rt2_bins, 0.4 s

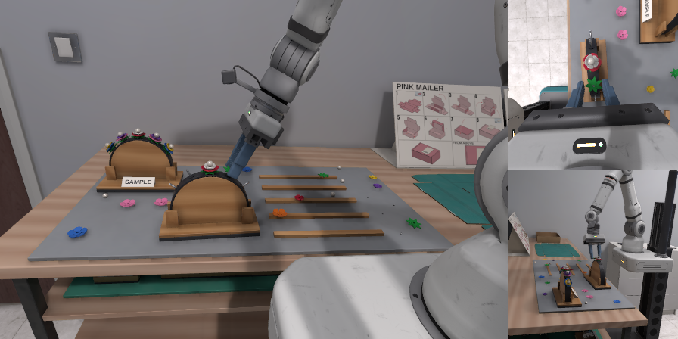R 397 254 146, -4 45 -89, 100 6 -2, 34. Base. Camera -102 277 367, 91 -12 -41, -10 -99 5

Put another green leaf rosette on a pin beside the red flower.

0 128 130 122 128 128 128 179 128 128 128
